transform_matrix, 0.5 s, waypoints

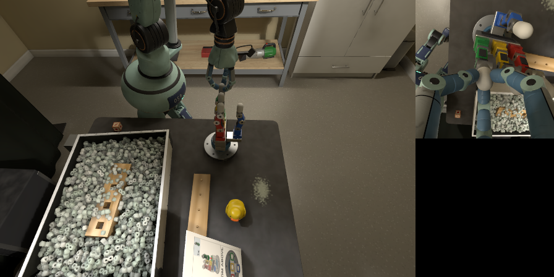R 363 -89 316, 0 -7 -100, 17 -98 7, 17, tips 0 -17 145, 14 9 146, -15 7 146. Base. Camera 640 -603 802, -34 49 -81, 86 51 -5
matrix: 0.986 0.167 0.003 0.363 0.167 -0.983 -0.073 -0.089 -0.009 0.072 -0.997 0.316; gripper: 0.017; thumb: 0.000 -0.017 0.145; index: 0.014 0.009 0.146; middle: -0.015 0.007 0.146
base: 0.000 0.000 0.000

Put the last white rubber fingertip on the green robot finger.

matrix: 0.986 0.167 0.003 0.364 0.167 -0.983 -0.073 -0.088 -0.009 0.072 -0.997 0.316; gripper: 0.031; thumb: 0.000 -0.025 0.146; index: 0.022 0.013 0.147; middle: -0.021 0.011 0.146
